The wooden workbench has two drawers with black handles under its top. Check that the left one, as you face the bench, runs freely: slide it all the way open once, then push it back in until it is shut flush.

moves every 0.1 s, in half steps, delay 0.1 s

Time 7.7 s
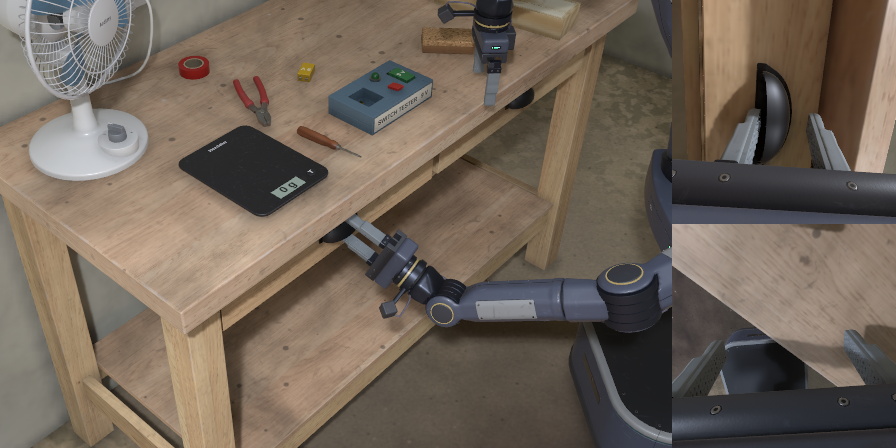C541 R571733620500600500495500600110e646673644 L503764555420459544531409472043e620760505

hold
L498494504500500500460
L498494504500500502460
L498494504500500502460
L500496504500500500466
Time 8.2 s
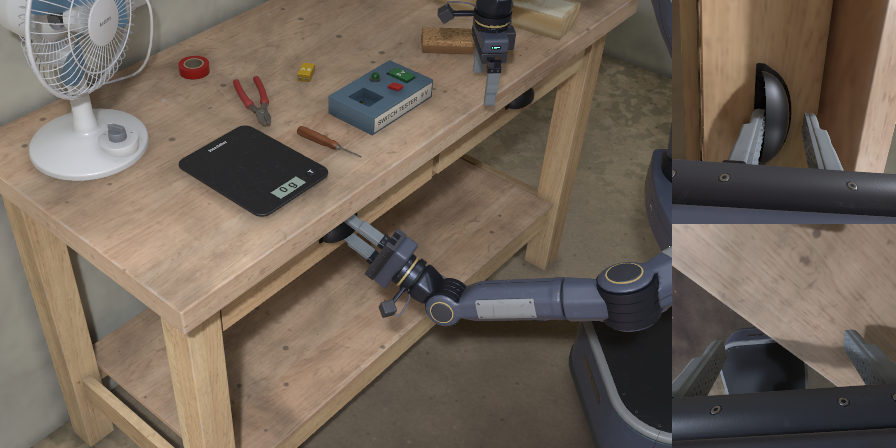C541 R571733620500600500495500600110e646673644 L503764556420459544531409472030e619760506

hold
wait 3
L506492498
L512492492
L521492483
L535492471
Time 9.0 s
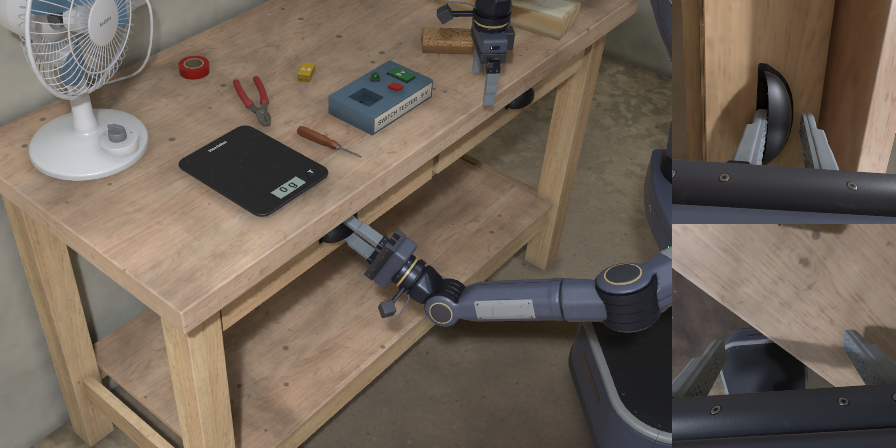C541 R571733620500600500495500600110e646672644 L503764556420459544531409472030e619760505

R504496500 L554492454
R504496498 L570492437
L581492427
R504498500 L585492425
L587492422
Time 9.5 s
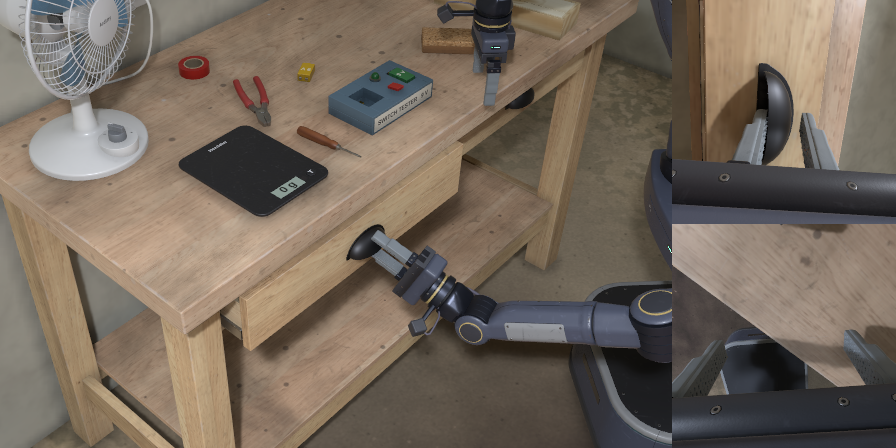C541 R571733620500600500495500600110e646672644 L519764541420459544531409472030e632758484

L587492422
L589492420
L589492420
L587492420
L589492420
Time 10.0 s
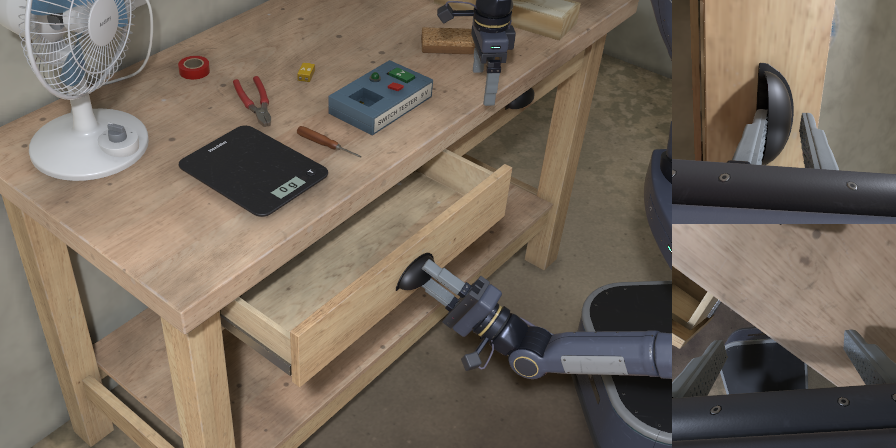C541 R571733620500600500495500600110e646672644 L540764522420459544531409472030e651753466

L589492420
L589492420
L587492420
L587492420
L579492427
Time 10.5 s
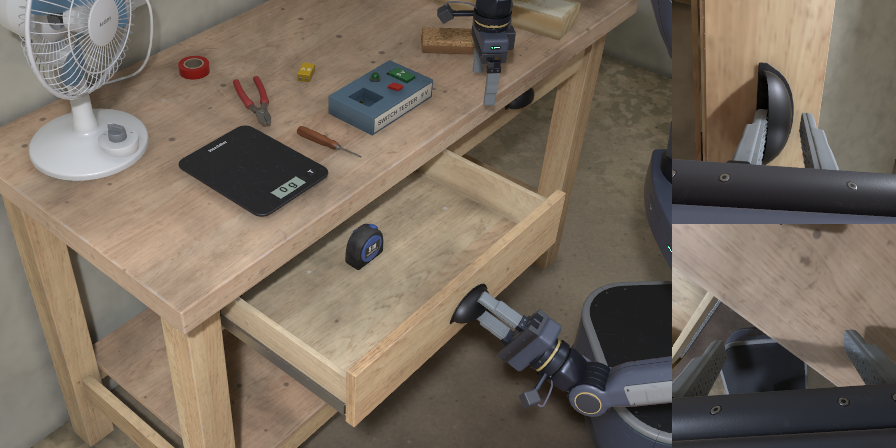C541 R571733620500600500495500600110e646672644 L559765505420459544531409472030e667746458

L570492437
L558492448
L548492456
L537492467
L529492475
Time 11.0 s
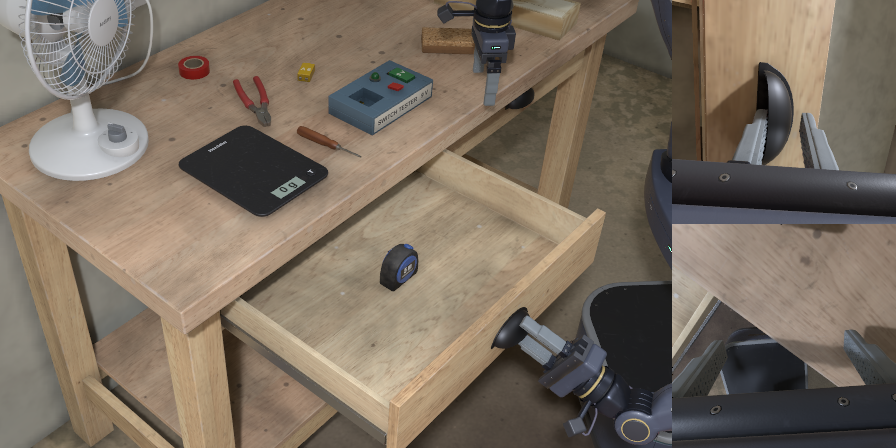C541 R571733620500600500495500600110e646672644 L573765493420459545531409472030e680740454

L521492481
L517492483
hold
hold
L502494498
L488496510
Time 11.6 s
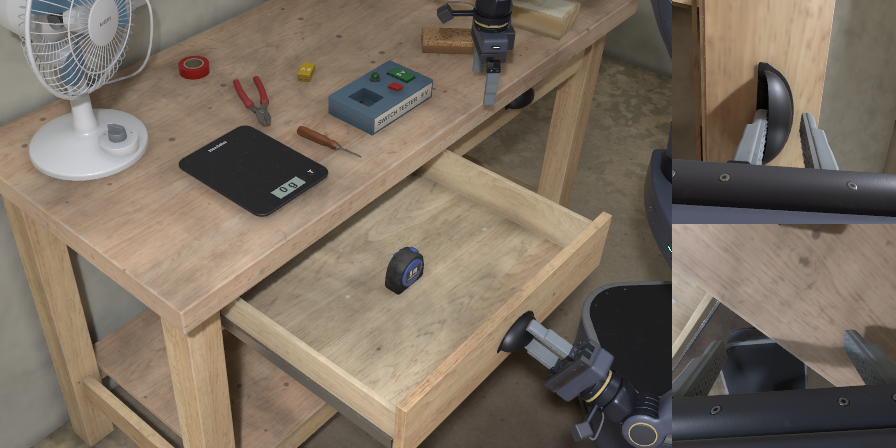C541 R571733620500600500495500600110e646672644 L574765491420459545531409472030e682740454

R502500502 L475498523
L459498538
L432498561498500498500
L417498575
L407498584
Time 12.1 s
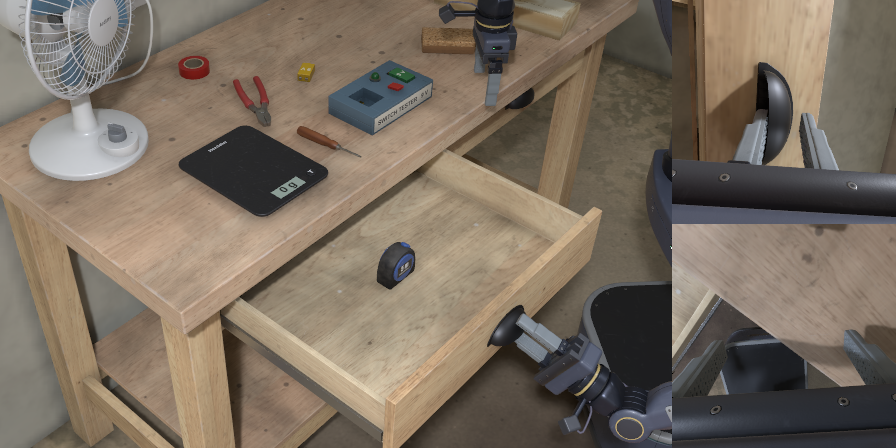C541 R572732620500600500495500600110e646673644 L569764496421457544532410471029e676743455

L407498584
L409498584
R502498498 L411498580
L409498582
L407498584
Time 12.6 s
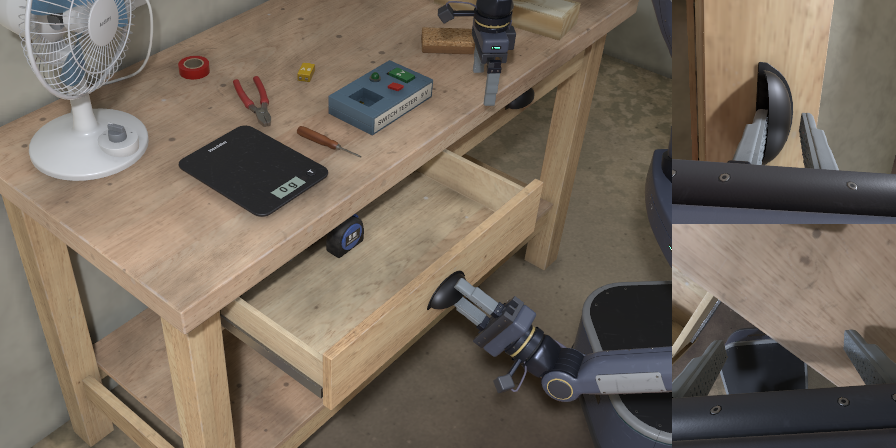C541 R571733620500600500495500600110e646673644 L546764517421457544532410471029e656752464

L407498584
L407498584
L405498586
L407498582
L413498578
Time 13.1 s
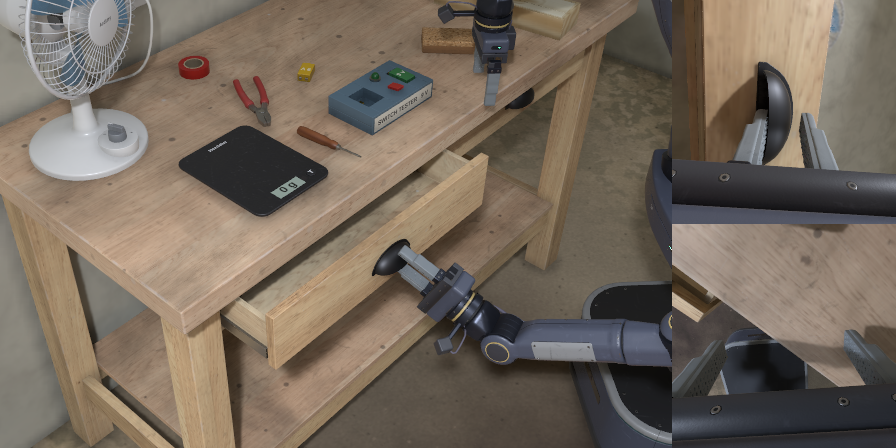C541 R571733620500600500495500600110e646673644 L524764537421457544533410470029e635758481

L423498569
L436498557
L448498546
L461498534
L469498527
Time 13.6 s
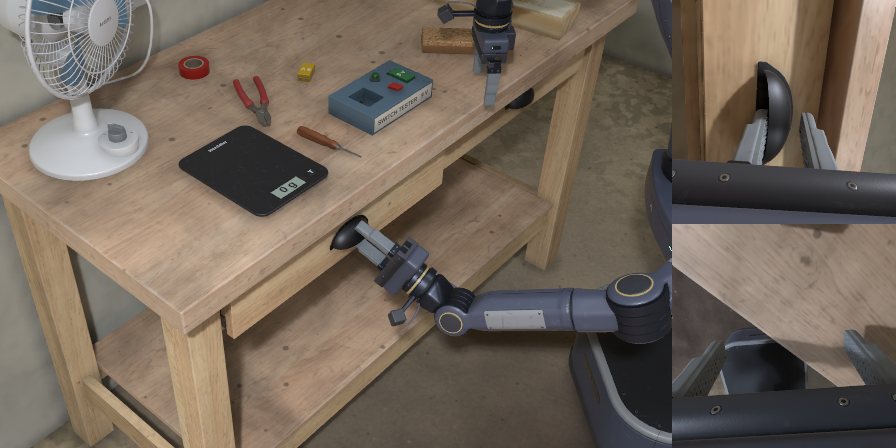C541 R571733620500600500495500600110e646673644 L507764552422456545533410470029e621761501

L475498521
L479498517
L482498513
L484498511
L482498513
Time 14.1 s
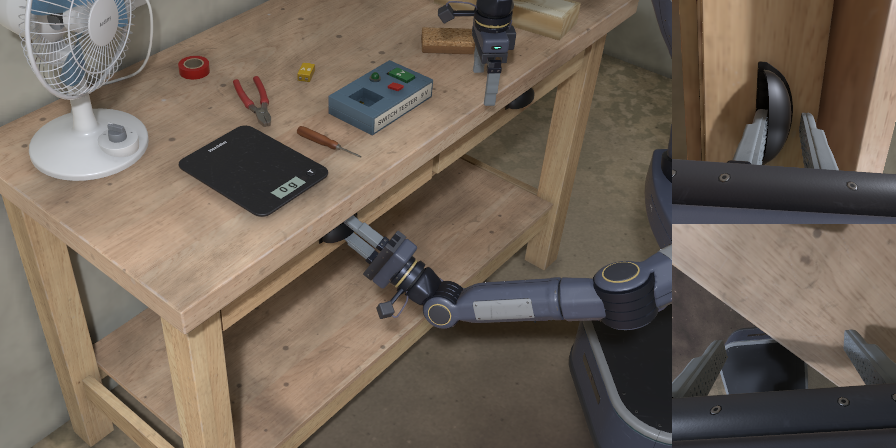C541 R571732620500600500495500600110e646673644 L503764556422456545533410470029e619762508

L483498515
hold
R500500502
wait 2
L490500506498496494510
L498500500498498494523
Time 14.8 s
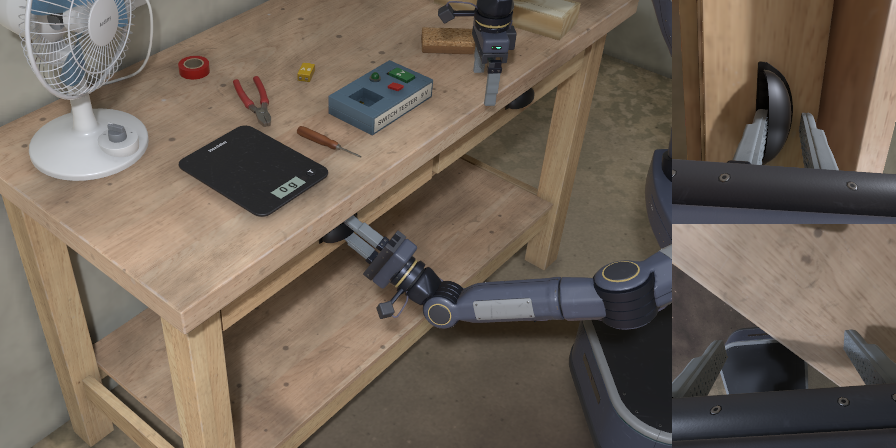C541 R571732620500600500495500600110e646673644 L503764556422456545533410470029e619762508

L500500500
hold
R500500502 L492514508496498494500
L492518508
R500500502 L500522502
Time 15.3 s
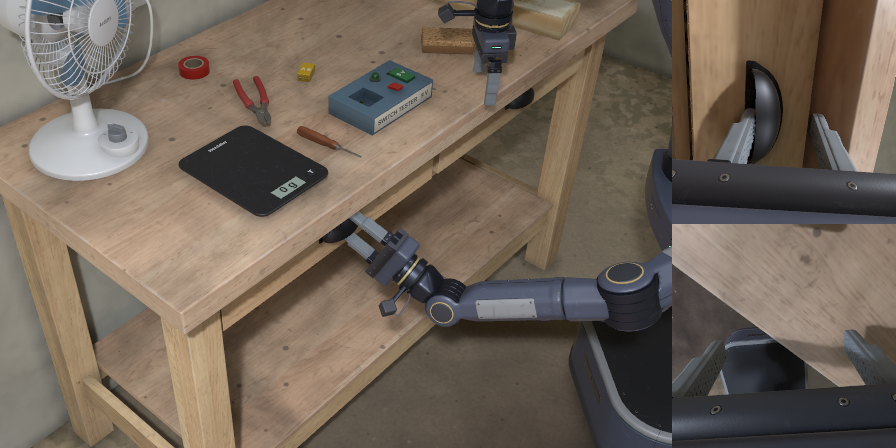C541 R571733620500600500495500600110e646673644 L504762555422456544533411470050e619761506

L508526494
L523522481
L539514464
L552510452
R502498500 L562502443
